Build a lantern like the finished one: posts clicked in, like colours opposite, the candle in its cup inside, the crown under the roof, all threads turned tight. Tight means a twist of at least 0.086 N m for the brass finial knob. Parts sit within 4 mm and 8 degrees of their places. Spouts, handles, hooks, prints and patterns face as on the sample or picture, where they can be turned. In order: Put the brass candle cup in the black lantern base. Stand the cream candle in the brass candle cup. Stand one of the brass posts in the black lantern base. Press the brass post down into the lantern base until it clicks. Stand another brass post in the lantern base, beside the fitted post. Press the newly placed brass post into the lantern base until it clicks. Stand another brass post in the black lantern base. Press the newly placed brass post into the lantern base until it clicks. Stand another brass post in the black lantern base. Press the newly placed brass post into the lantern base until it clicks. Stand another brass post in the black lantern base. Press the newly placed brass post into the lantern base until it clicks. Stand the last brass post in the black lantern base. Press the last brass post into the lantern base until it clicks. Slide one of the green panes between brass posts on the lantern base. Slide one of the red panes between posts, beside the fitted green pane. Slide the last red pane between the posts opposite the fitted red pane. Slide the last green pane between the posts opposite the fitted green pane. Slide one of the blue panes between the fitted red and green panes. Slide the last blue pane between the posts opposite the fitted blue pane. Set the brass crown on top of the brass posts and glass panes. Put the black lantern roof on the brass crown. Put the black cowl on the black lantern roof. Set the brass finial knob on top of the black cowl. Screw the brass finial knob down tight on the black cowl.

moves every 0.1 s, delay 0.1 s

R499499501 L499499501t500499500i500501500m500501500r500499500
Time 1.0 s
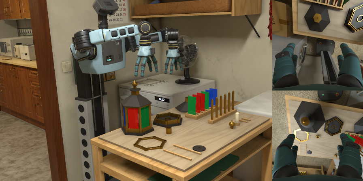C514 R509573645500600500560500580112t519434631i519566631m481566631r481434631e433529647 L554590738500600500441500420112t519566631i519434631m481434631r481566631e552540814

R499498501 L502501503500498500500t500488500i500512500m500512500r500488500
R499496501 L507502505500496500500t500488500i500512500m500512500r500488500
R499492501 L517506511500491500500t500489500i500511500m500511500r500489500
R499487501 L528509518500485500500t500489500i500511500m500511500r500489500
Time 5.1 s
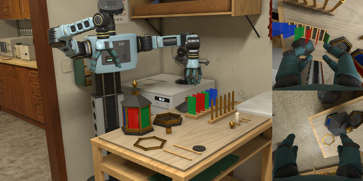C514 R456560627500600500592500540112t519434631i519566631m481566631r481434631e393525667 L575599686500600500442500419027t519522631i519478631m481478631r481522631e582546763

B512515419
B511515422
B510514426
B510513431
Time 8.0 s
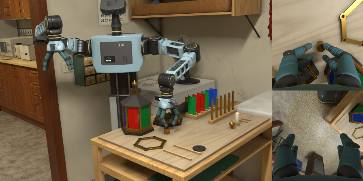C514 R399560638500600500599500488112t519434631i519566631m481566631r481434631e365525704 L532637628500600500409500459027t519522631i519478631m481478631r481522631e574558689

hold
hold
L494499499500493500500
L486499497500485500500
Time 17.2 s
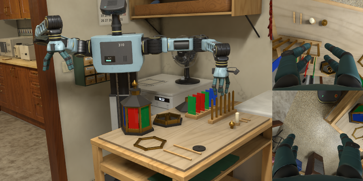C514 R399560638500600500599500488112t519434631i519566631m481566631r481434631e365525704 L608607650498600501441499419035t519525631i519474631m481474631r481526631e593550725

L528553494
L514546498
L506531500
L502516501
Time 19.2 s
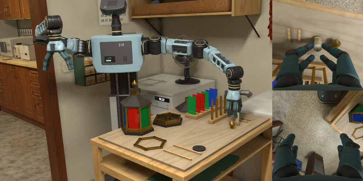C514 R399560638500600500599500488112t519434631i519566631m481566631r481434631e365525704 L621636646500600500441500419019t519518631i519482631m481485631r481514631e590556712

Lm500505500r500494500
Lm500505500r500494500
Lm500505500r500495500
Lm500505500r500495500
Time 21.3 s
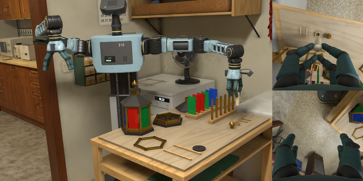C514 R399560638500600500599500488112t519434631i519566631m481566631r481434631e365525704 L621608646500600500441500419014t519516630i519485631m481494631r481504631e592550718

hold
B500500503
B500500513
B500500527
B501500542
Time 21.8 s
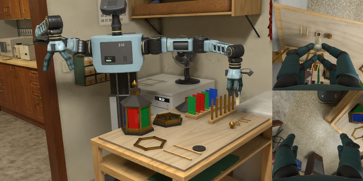C514 R402560637500600500600500490112t519434631i519566631m481566631r481434631e367525701 L623608650500600500443500418014t519516630i519485631m481494631r481504631e593550722

B501499554
B501499563
B500499570
B501500574
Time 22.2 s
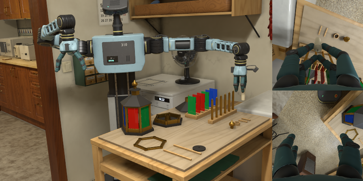C514 R423560627500600500600500507112t519434631i519566631m481566631r481434631e380525683 L639608676500600500457500410014t519516630i519485631m481494631r481504631e598550745

B501500576
B501499574
B500499569
B501500560
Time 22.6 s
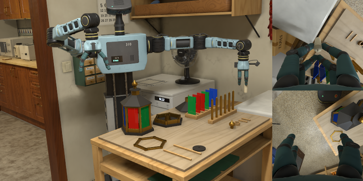C514 R454560620500600500596500528112t519434631i519566631m481566631r481434631e398525665 L654609715500600500478500402014t519516630i519485631m481494631r481504631e598550772

L497498501 B501500549
B500500537
B500500524
hold
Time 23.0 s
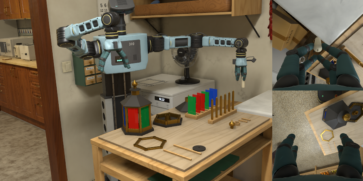C514 R472560619500600500592500540112t519434631i519566631m481566631r481434631e408525658 L658608739500600500490500400014t519516630i519485631m481494631r481504631e597550785

hold
hold
hold
hold
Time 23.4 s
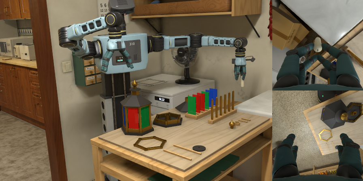C514 R474560619500600500591500542112t519434631i519566631m481566631r481434631e410525657 L658608742500600500492500400014t519516630i519485631m481494631r481504631e596550788

L499498501
L498491501
L496481499
L486467494500502500500
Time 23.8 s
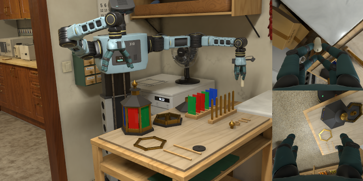C514 R474560619500600500591500542112t519434631i519566631m481566631r481434631e410525657 L658608742500600500492500400014t519516630i519485631m481494631r481504631e596550788

L473457487500503500500
L455463478500506500500
L439477471500507500500
L429491466500509500500
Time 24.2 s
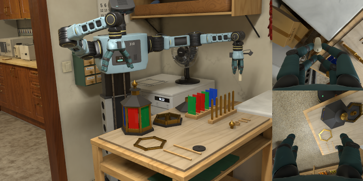C514 R474560619500600500591500542112t519434631i519566631m481566631r481434631e410525657 L651596738500600500489500401014t519516630i519485631m481494631r481504631e595549790

L425498463500510501500
L423501462500510501500
L423503462500510501500
L423503462500510501500
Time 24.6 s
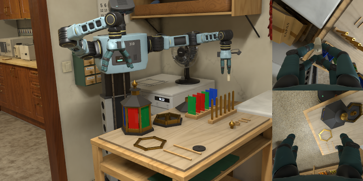C514 R474560619500600500591500542112t519434631i519566631m481566631r481434631e410525657 L625594723501600500477501403014t519516630i519485631m481494631r481504631e594549793

L423503462500510502500
L423503462500509502500
Re501500500 L423503463500509502500e508500463
L423503463499510501500
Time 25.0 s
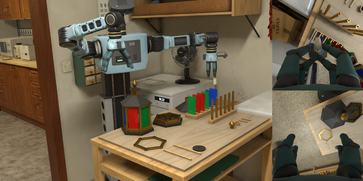C514 R474560619500600500591500542112t519434631i519566631m481566631r481434631e410525657 L604595711501600500468501405014t519516630i519485631m481494631r481504631e596549787

L423502463499510501500
L422503462499510501500
L422503462500510501500
L423503462500510501500
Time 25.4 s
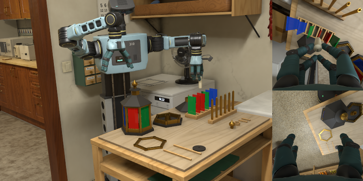C514 R474560619500600500591500542112t519434631i519566631m481566631r481434631e410525658 L580596698501600500457501410014t519516630i519485631m481494631r481504631e599549772

L423504462500510501500
L423506463499509501500e479501429
L425512464499509501500e473501432
L432524467499508501500
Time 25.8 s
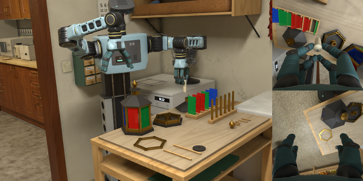C514 R474560619500600500591500542112t519434631i519566631m481566631r481434631e410525658 L555598684501600501448501415014t519516630i519485631m481494631r481504631e595550749

L442538472499507501500
L457551480499505501500
L472558488499504501500
L485551495
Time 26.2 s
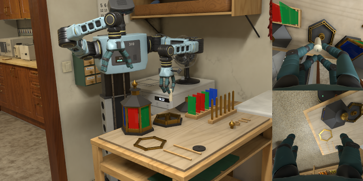C514 R473560619500600500591500542112t519434631i519566631m481566631r481434631e410525658 L536608674501600501441501419014t519516630i519485631m481494631r481504631e586553730

L494539499
L498523501
hold
hold
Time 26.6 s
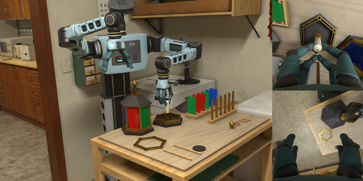C514 R474560619500600500591500542112t519434631i519566631m481566631r481434631e410525658 L532623672500600500439500421014t519516630i519485631m481494631r481504631e584560728

hold
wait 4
L501499502
hold
hold
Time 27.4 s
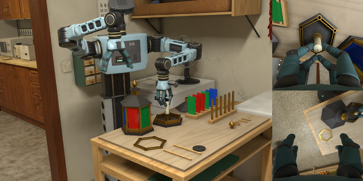C514 R473560619500600500591500542112t519434631i519566631m481566631r481434631e410525658 L532623672500600500439500421014t519516630i519485631m481494631r481504631e584560728

L500500501
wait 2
L499501501
L499503502501500500500
L499503502
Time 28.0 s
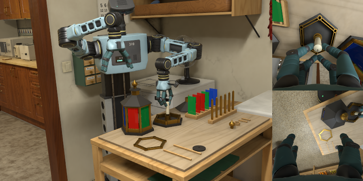C514 R473560619500600500591500542112t519434631i519566631m481566631r481434631e410525658 L532624672500600500439500421014t519516630i519485631m481494631r481504631e584560728

L500503502
L500504501
L500505501
L500505501
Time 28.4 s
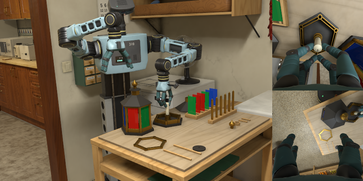C514 R473560619500600500591500542112t519434631i519566631m481566631r481434631e410525658 L532625672500600501439501421014t519516630i519485631m481494631r481504631e584561728

L500505501
hold
hold
hold
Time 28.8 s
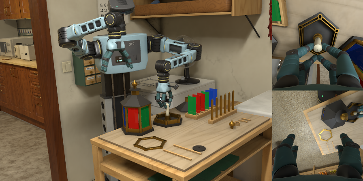C514 R473560619500600500591500542112t519434631i519566631m481566631r481434631e410525658 L532626672500600501439501421014t519516630i519485631m481494631r481504631e583561728

L500505501t500488496i500519492m500521489r500479488
L500508501t500481491i500530484m500531480r500469479
L500511502t500477489i500534479m500535475r500465474
L500511501t500477488i500535478m500535474r500465473
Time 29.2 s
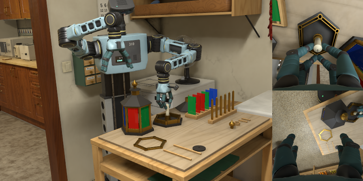C514 R473560619500600500591500542112t519434631i519566631m481566631r481434631e410525658 L532628672500600501439501421013t519515630i519485631m481495631r481504631e583562728

L500512501500500500500t500478489
L500511501
hold
hold
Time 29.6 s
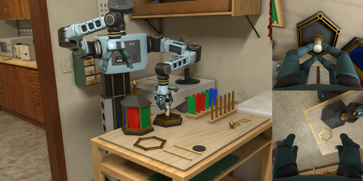C514 R473560619500600500591500542112t519434631i519566631m481566631r481434631e410525658 L532630672501600500439501421013t519515630i519486630m481495631r481504631e583563728

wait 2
L500502501t500483492i500527485m500528482r500472481
L500500501t500494498i500510496m500510495r500490495
L500499501t500501500i500499500m500499500r500501500
Lt500503500i500497500m500497500r500503500
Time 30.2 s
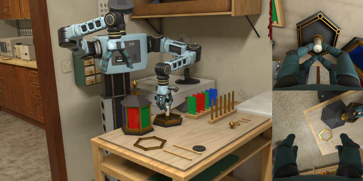C514 R473560619500600500591500542112t519434631i519566631m481566631r481434631e410525657 L532630672501600500439501421014t519515630i519485630m481494631r481505631e583563728

L500498502t500505500i500496500m500495500r500505500
L500496502t500509500i500493500m500487499r500515499
L500490501t500507501m500488500
L503482500500498500500t500501501i500498501
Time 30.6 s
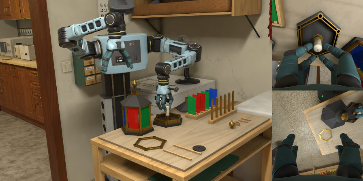C514 R474560619500600500591500542112t519434631i519566631m481566631r481434631e410525658 L532629672500600501439501421030t519524630i519478631m481483631r481517631e583563728

L516471496500490500500t500497501i500501500
L531463490500481500500m500498500r500502500
L551465484500469500500t500499500i500501500
L565472479500460500500
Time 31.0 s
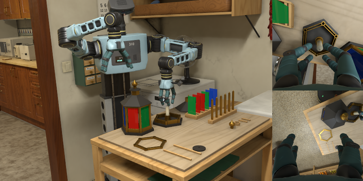C514 R473560619500600500591500542112t519434631i519566631m481566631r481434631e410525658 L540619669500600501454501411026t519521631i519479631m481479631r481521631e586558731

L574479476500454500500
L577481475499452500500
L577481475499452499500
L576482476499453499500
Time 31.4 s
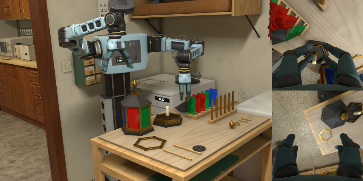C514 R474560619500600500591500542112t519434631i519566631m481566631r481434631e410525658 L562613663499600500500500400027t519522631i519479631m481479631r481521631e589556734

L572485477500455499500
L564489480500460499500
L545500486500471499500
L526510492499483498500
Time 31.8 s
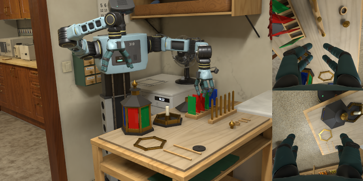C514 R474560619500600500591500542112t519434631i519566631m481566631r481434631e410525658 L588608655499600501551501414027t519522631i519479631m481479631r481521631e587554732

L511511497
hold
hold
L499501501500500500500
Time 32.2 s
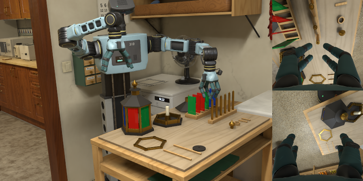C514 R474560619500600500591500542112t519434631i519566631m481566631r481434631e410525658 L591611654500600500556500417026t519522631i519479631m481479631r481521631e587555731

L499500501
hold
hold
L500509501t500495500i500505500m500505500r500496500
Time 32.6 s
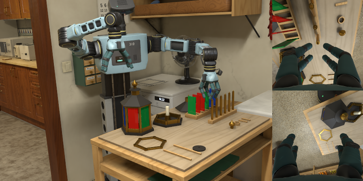C514 R474560619500600500591500542112t519434631i519566631m481566631r481434631e410525658 L591611654500600500556500417026t519522631i519479631m481479631r481521631e587555731

L499518501
L499523501i500505500m500505500r500496500
L499520501t500495500i500505500m500505500r500496500
L499513501i500505500m500505500r500496500
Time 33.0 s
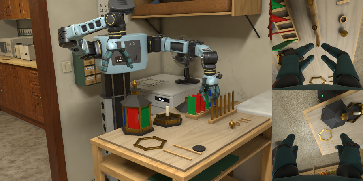C514 R474560619500600500591500542112t519434631i519566631m481566631r481434631e410525658 L591618654500600500556500417015t519516631i519484631m481484631r481517631e586557731

L499507501t500495500i500505500m500505500r500496500
Lt500495500i500505500m500505500r500496500
Lt500499500i500501500m500505500r500496500
Lt500501500m500505500r500496500
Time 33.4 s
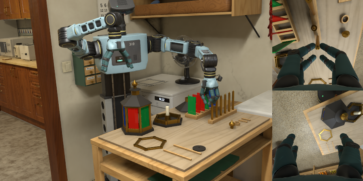C514 R474560619500600500591500542112t519434631i519566631m481566631r481434631e410525658 L591619654500600500556500417008t519512631i519487632m481489631r481513631e586558731

Lm500505500r500496501
Lm500504500r500496501
Lm500503500r500495500
Lt500497499i500504498m500503498r500497498
